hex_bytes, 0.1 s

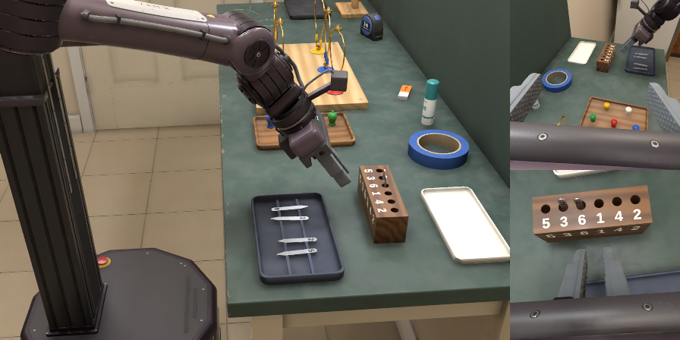R 127 529 821, 58 82 1, 2 0 -100, 16. L 89 302 1296, 31 29 -90, -95 9 -30, 110. Camera 615, -1 53 85, 100 2 0

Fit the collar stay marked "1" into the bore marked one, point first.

7C08217F67F9723800DA3800800800800800800000
